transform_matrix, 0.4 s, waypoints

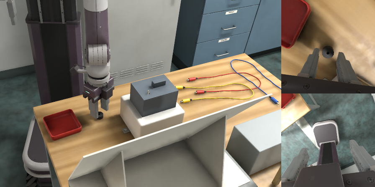R 349 -86 291, -1 0 -100, 0 -100 0, 94. L 485 226 36, 0 1 -100, -75 67 0, 40. Camera 1278 253 777, -76 10 -64, 8 99 7
right matrix: 1.000 0.000 -0.011 0.349 0.000 -1.000 0.000 -0.086 -0.011 0.000 -1.000 0.291; gripper: 0.094
left matrix: -0.666 -0.746 0.004 0.485 -0.746 0.666 0.007 0.226 -0.008 0.002 -1.000 0.036; gripper: 0.040

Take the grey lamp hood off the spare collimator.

right matrix: 1.000 0.000 -0.001 0.349 0.000 -1.000 -0.001 -0.085 -0.001 0.001 -1.000 0.291
left matrix: -0.981 -0.196 0.002 0.487 -0.196 0.981 0.001 0.242 -0.002 0.000 -1.000 0.134
